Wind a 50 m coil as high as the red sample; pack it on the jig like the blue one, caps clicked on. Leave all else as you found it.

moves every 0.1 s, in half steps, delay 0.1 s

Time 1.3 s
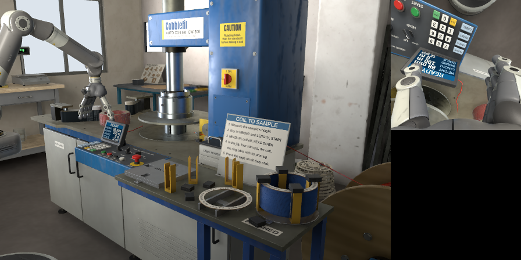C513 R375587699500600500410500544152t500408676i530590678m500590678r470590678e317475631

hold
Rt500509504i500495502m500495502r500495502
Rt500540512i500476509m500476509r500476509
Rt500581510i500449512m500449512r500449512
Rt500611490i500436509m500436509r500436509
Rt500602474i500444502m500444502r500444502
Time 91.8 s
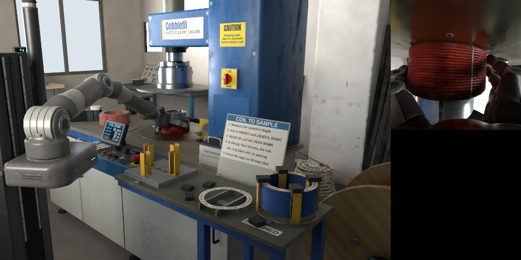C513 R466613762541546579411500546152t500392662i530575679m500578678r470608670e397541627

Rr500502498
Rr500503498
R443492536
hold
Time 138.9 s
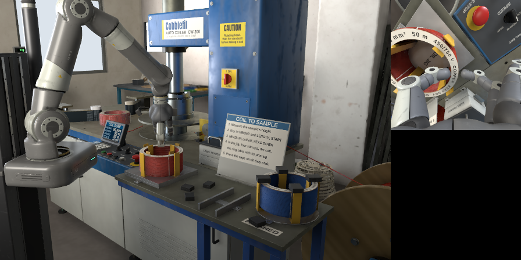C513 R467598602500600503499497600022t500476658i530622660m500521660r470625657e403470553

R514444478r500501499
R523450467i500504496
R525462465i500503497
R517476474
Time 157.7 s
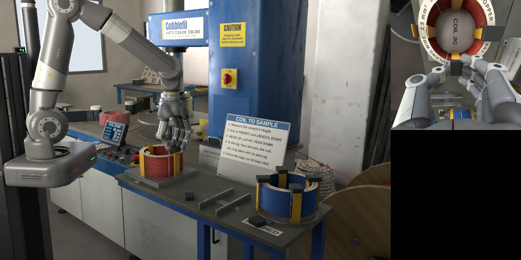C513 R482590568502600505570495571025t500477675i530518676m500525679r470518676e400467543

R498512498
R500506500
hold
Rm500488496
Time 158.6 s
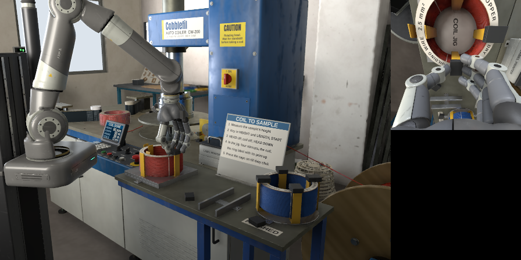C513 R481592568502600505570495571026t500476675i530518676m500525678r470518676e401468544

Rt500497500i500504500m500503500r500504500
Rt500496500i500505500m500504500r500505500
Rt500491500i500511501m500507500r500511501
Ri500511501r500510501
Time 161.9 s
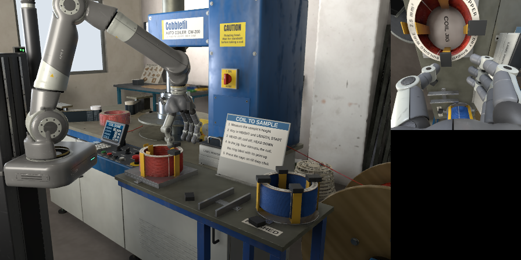C513 R488585569502600505574495567066t500451678i530540678m500540678r470540678e403469546

R517500410500528500500
R516500404498530500500
R516500404498528500500
R518502406498528500500
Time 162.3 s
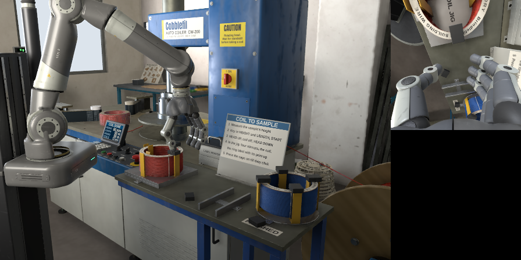C513 R492584549503600504586496550060t500457676i530540678m500540678r470540678e403468542

R518504406498528500500
R517514412498530500500
R514528422498530500500
R508556447498528502500
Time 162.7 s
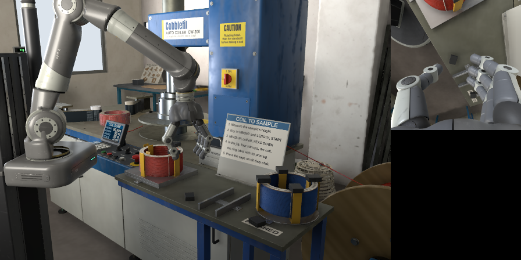C513 R496586529503600502595496529060t500457676i530540678m500540678r470540678e407469540

R505580473498526500500e552520519
R501590492498522500500e553522523
R500584500498516500500
R500566500
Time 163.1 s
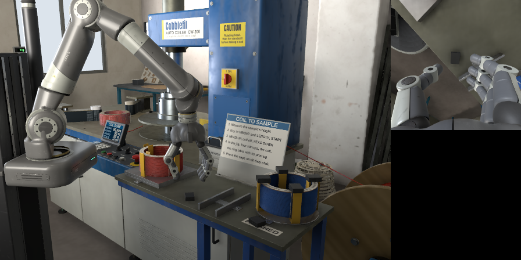C513 R497604524502600501599498511060t500457676i530540678m500540678r470540678e418473543

R500542502500502498500
R498518502
hold
hold
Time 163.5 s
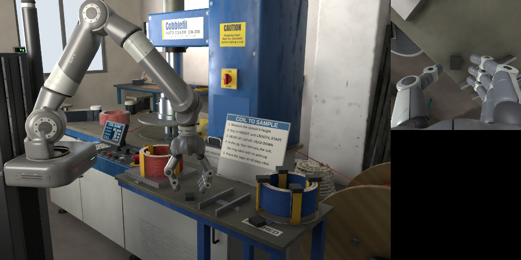C513 R497612524502600501600497509060t500457676i530540678m500540678r470540678e425477544

hold
R500506500t500505500i500496500m500496500r500496500
R500514502t500512500i500489500m500488500r500488500
R498524502498500500500t500512500i500489500r500488500
R498530500t500513500i500489500m500488500r500488500
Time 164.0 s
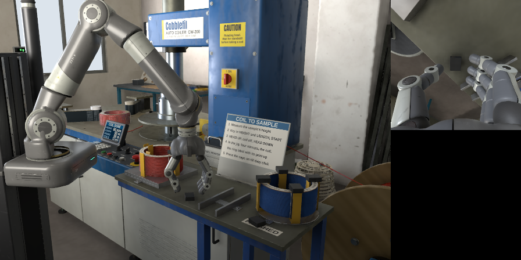C513 R497613524503600501600497509051t500461676i530536678m500536678r470536678e425477544

R500526500t500505499i500498500m500498500r500498500
R502516500t500505499i500498500m500498500r500498500
R500508500t500504500i500497500m500497500r500496500
Rt500505500i500496500m500495500r500495500
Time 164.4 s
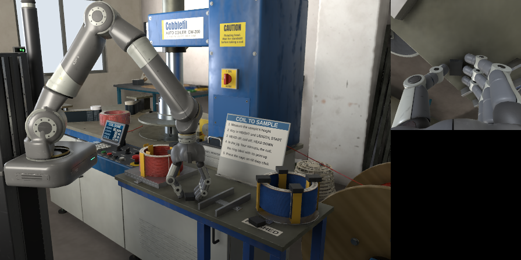C513 R497618524502600500600498509033t500471676i530528678m500527678r470527678e429479545

R500500500i500496500r500495500
Rt500501500i500501500m500499500r500499500
Rt500505498i500499499m500497499r500498499
Rt500509497i500497499m500495498r500497498
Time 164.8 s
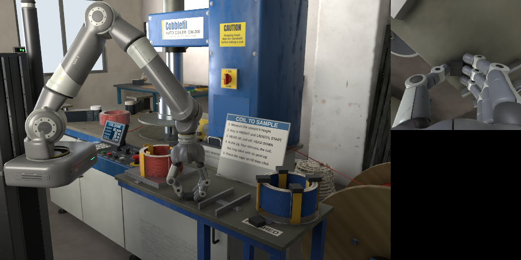C513 R497619524502600500600498509028t500474676i530524678m500525678r470522678e429479545

Rt500511496i500495499m500494498r500496498
Rm500492498r500496499
R500498500m500490498
R500486500i500498500m500489497
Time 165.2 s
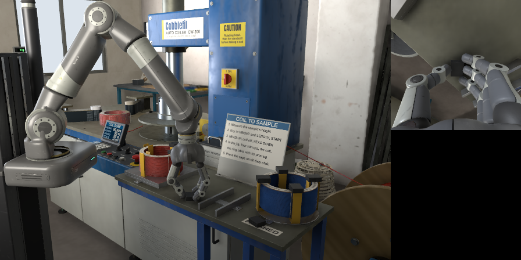C513 R497619524503600500600497509026t500478675i530521677m500527678r470518676e429479545

R500468500500502500500t500507498r500499500
R500440500500508500500
R500418500500514500500
R498408502500520500500t500505499
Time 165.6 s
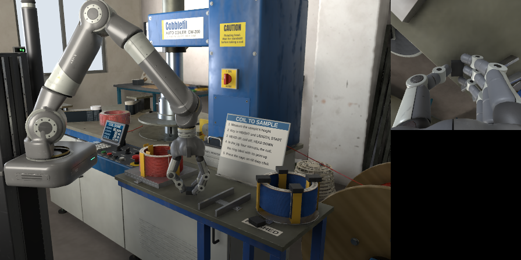C513 R497611524503600500600497506026t500478674i530519677m500527679r470517676e424476544

R494406505500524502500m500489497
R482416520500528502500t500505499i500501500
R466430536500532502500t500505499r500501501
R447456554500532502500t500504499m500491498
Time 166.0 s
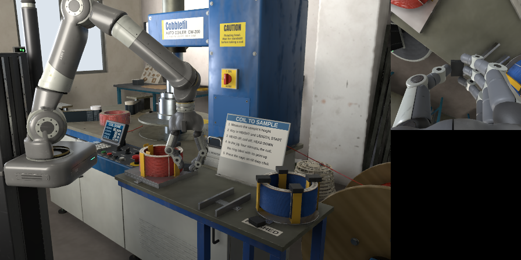C513 R495591526503600500599497488026t500477675i530519677m500527679r470517676e410470543

R436480565500530500500
R433496569500530500500m500492498
R433500571500530502500t500504499i500501500m500493498r500501500
R433500571500528502500t500503499
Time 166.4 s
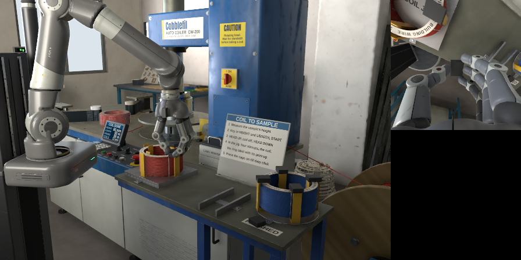C513 R482585539503600499593496465026t500477675i530520677m500526679r470518677e394466538

R433500571500528502500
R431500572500530502500m500492497
R433500569500528502500
R438502563502526502500t500504499m500492498
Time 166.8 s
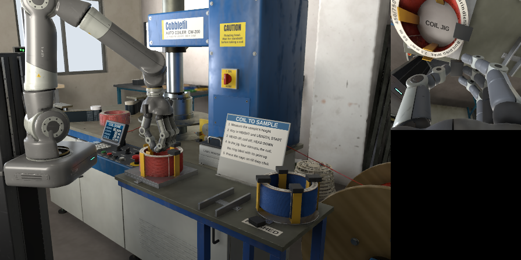C513 R466585555503600498583497445026t500476676i530520677m500526679r470518677e384465533

R446504556502524502500t500505499m500492498r500499500
R466512538502516502500t500506498i500499500
R484518518
R494514505500502500500
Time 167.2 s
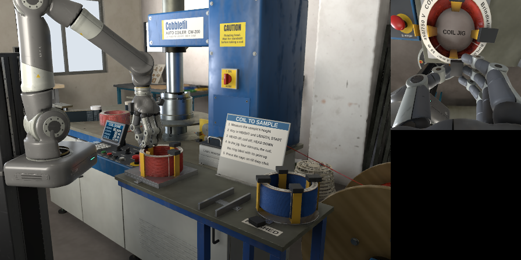C513 R455586567502600498573497432026t500476676i530520677m500526678r470518677e379465531

hold
Rt500505499i500501500
hold
hold
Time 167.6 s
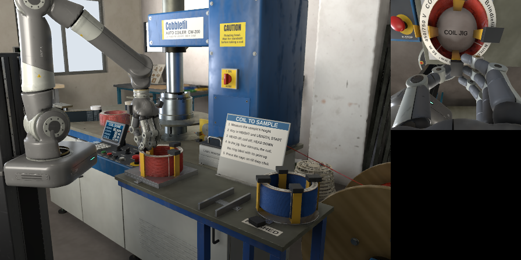C513 R454588568502600498572497431026t500476676i530520677m500526678r470518677e380465531

R500506500t500504499r500501500
R498514502m500493498
R498516500
R500514500500498498500m500492498
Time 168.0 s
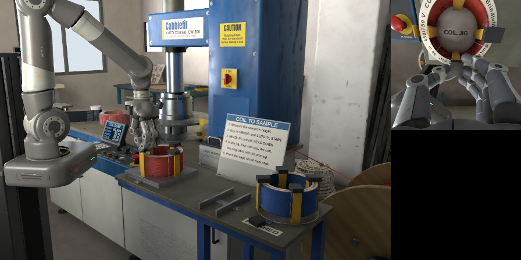C513 R454590568502600498572497431026t500476676i530521677m500526678r470518677e380465532

R500512500
R500510500
hold
hold
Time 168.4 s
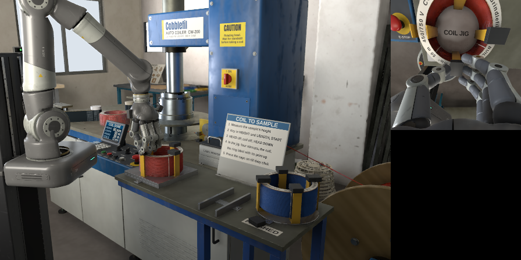C513 R454592568503600497573496432026t500476676i530521677m500526678r470519677e382465533

hold
Rt500502499m500496499
Rt500501500m500500501
Rt500499500i500502500m500502500r500502500
R500502500t500497500i500503500m500503500r500503500
Rt500496500i500505500m500504499r500505500
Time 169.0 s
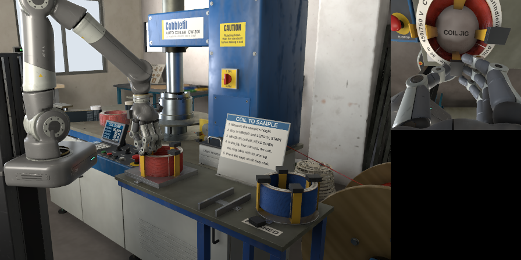C513 R454592568503600498573496432029t500475676i530521677m500527679r470519677e381465533

Rt500491500i500509501m500507500r500510501
Rt500491500i500509501r500511501
Ri500507501m500503500
Rr500505500
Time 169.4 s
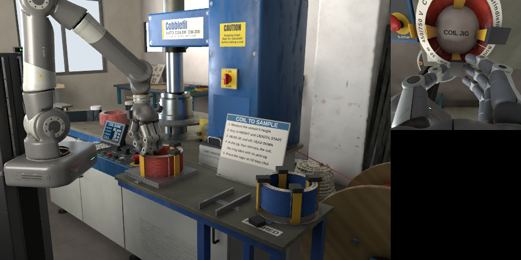C513 R454593568503600497573496432044t500466676i530530678m500533679r470530678e382465533

hold
Ri500501500
hold
R500492500
R500482500
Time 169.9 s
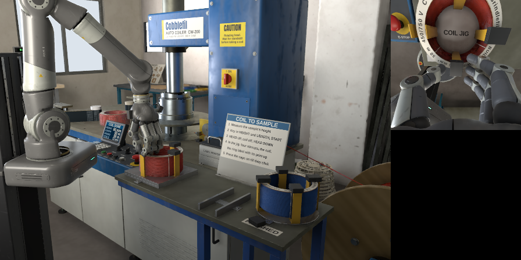C513 R454593568503600497573496432046t500464676i530533678m500534678r470533678e382465533

R504474496
R511472491
R520480482
R529492471
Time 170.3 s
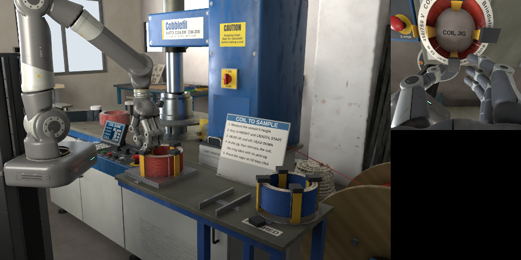C513 R456587567503600498573496432046t500464676i530533678m500533678r470533678e379465531

R529504473
R518516482
R505524493
R500528500
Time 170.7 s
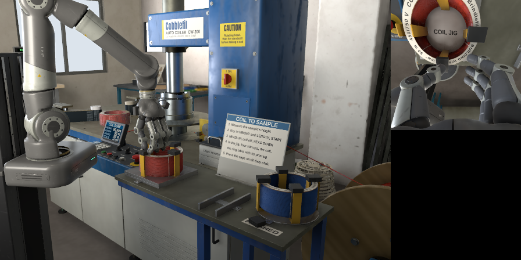C513 R461589562502600498573497432046t500464676i530533678m500534678r470533678e382465533

R500532500
R502540498t500499501
R502542496
Rt500497503
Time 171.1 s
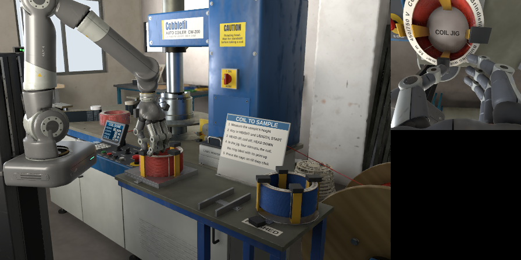C513 R460590562500600501573500432043t500467673i530533678m500534678r470533678e384465535

R504538496491502495500
Rt500496504
Rt500495505
R502528496t500483505i500510500m500509500r500510500
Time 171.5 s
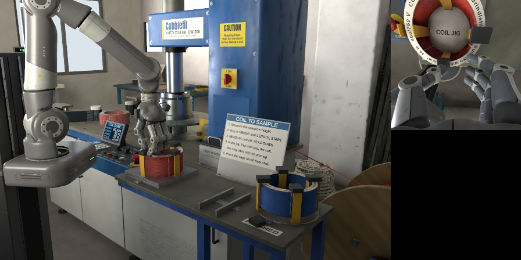C513 R460591562499600502573502432043t500467673i530533678m500534678r470533678e385465535

R502514496t500478505i500512500m500512500r500512500
R502494496t500477504
R502474496t500479502
R514466484493502493500t500489500
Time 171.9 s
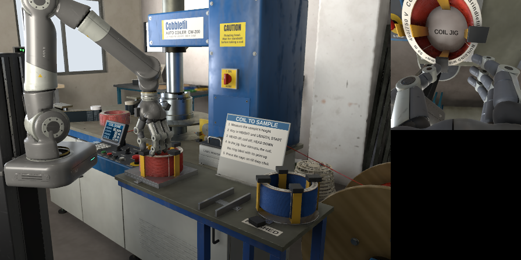C513 R461589562500600499573499431072t500449678i530544678m500544678r470544678e384465534

R538478464498504496500t500503499
R557494446498508500500t500509498
R570500434498510500500
R573500430500508498500
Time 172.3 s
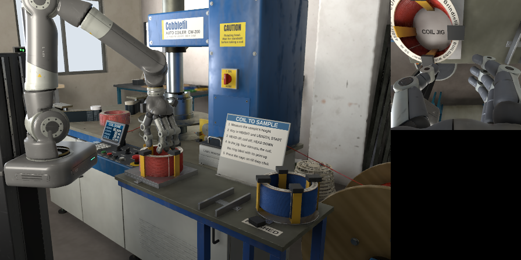C513 R470585553501600497570497428073t500449676i530544678m500545678r470544678e385465534

R575500428500508498500t500503500
R575502428500510498500
R573502428500510498500t500501500e563516530
R573500428500510500500
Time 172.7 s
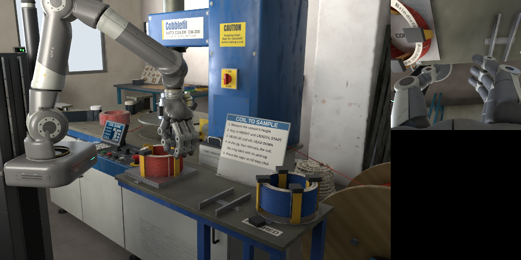C513 R487585536502600498564497423069t500452676i530545678m500545678r470545678e398467540

R573500430500508498500
R573500428500508498500
R573500426500510498500
R575500428500510498500
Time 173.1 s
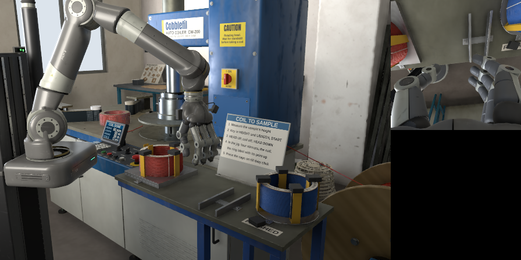C513 R503584521501600498559498419069t500453676i530545678m500545678r470545678e414472544

R575502430500510498500
R573502428498508498500
R573500428500508498500
R573500430500510498500
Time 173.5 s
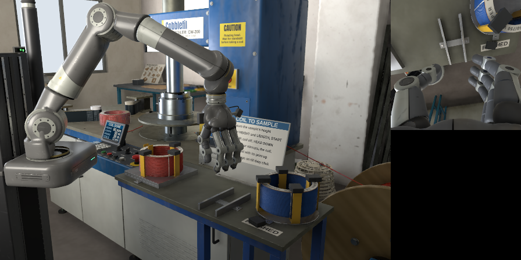C513 R520585504501600498553497415069t500453676i530545678m500545678r470545678e432481543

R573500430500510500500
R573500430500508498500
R573502428500508498500
R564516437500510498500
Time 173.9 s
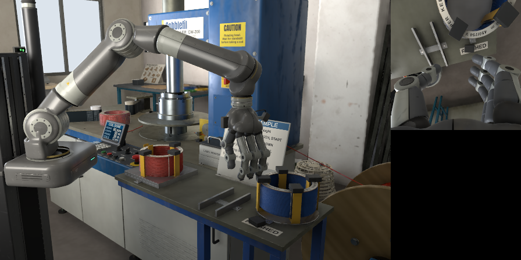C513 R537585489500600498547498412069t500453676i530545678m500545678r470545678e448493535

R549540453500510498500
R531562473500508498500
R513582489500506498500
R502580500500504498500
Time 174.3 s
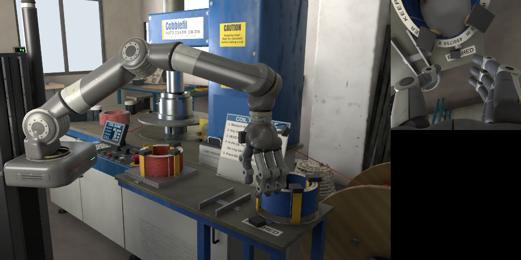C513 R546595479500600498541498409069t500453676i530545678m500545678r470545678e459508526

R498558502
R498532502
hold
hold
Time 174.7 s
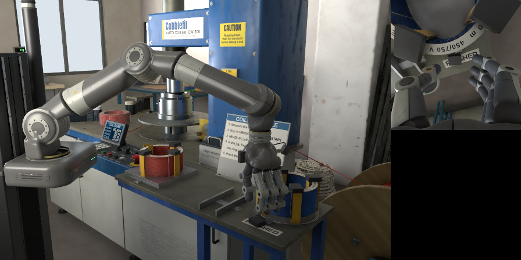C513 R546606479500600498540498408069t500453676i530545678m500545678r470545678e462512526

hold
hold
R500512500
R500526502
R500542502
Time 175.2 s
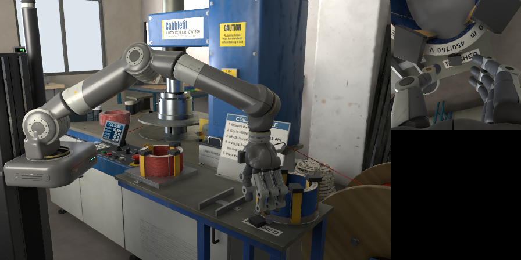C513 R546607480501600498540498408069t500453676i530545678m500545678r470545678e462512526

R500552502
R500546500
R500530500
R498512500
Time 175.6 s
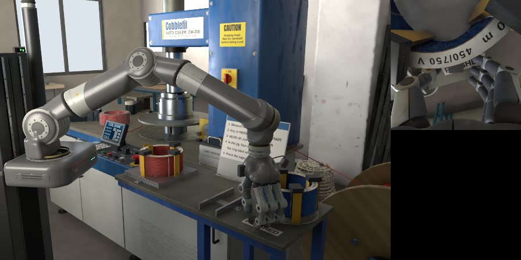C513 R546617480500600498540498408069t500453676i530545678m500545678r470545678e464516526

hold
hold
Rt500504500i500496500m500496500r500496500
Rt500512500i500488500m500488500r500488500
Rt500512500i500488500m500488500
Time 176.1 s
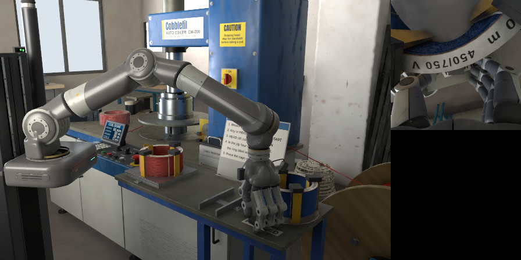C513 R546619480501600498540498408068t500453676i530544678m500545678r470544678e464516526

Rt500512500i500488500m500487500r500488500
Rt500508500i500494500m500498499r500494500
Rt500504499i500498500m500497499r500498500
Rt500508498i500496499m500495499r500496499
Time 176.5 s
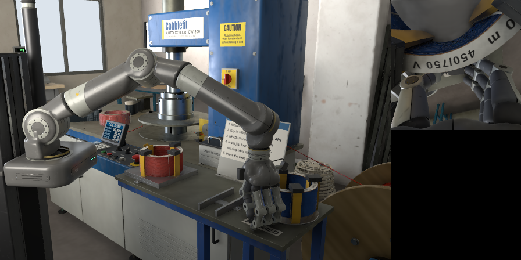C513 R546619480501600498540498408042t500466676i530530678m500531678r470530678e464516526

Rt500511497i500494499m500492499r500494499
Rt500510497i500494499m500493499
Rt500509498i500495499m500492499r500495499
Rt500508498m500490498
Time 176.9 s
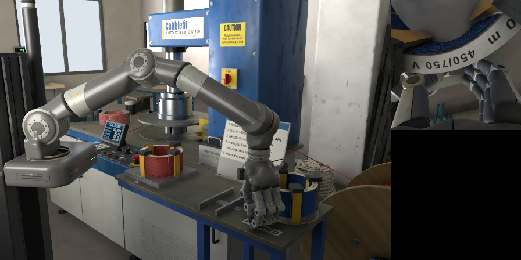C513 R546619480501600498540498408036t500471675i530525677m500530678r470526677e464516526

Ri500497499m500489497
Rt500508498m500488497r500498500
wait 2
R500484500
R500464500
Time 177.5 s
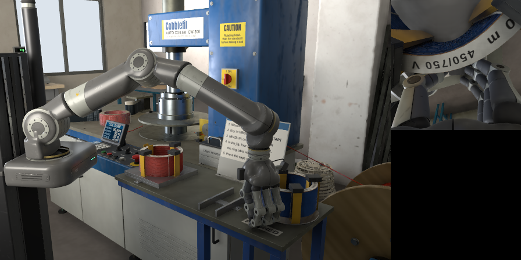C513 R546619480501600498540498408035t500472674i530524677m500531678r470522677e464516526

R500434500
R500412502500496500500t500507498i500499500
R498400504500494500500t500506499
R493402509500494500500
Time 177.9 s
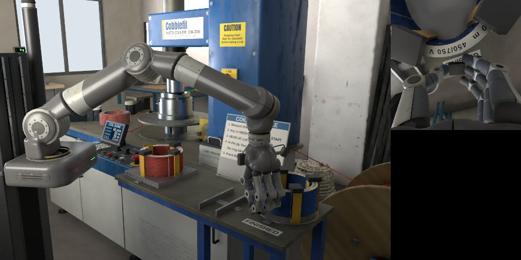C513 R546605480501600498541498409035t500472674i530522676m500531678r470522677e461511526

R477416529500494500500e469452527
R459436553500494502500m500489498
R447464570500494502500i500500501
R438488577500494502500t500506499i500501501
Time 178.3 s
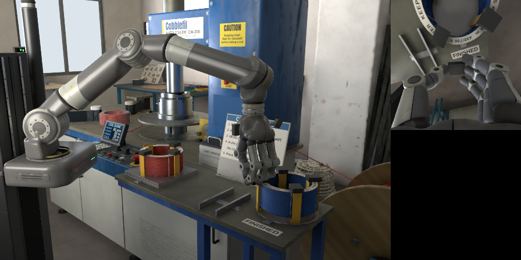C513 R541587487502600498545497411035t500472675i530521676m500530678r470522677e453499532

R434498579500494502500t500505499m500490498r500501501
R434498581500494502500m500491498
R436500581500494502500t500504499i500501500m500492498r500501500
R436502581500494502500t500503499r500501500
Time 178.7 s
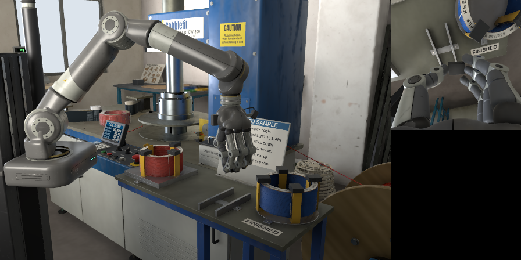C513 R527585504502600498549497413035t500471675i530522677m500530679r470522677e439486542

R436500581500494502500i500502500
R436500581500494502500m500493498r500501500
R436500579500494502500m500492498
R436500579500494502500t500505499i500499500
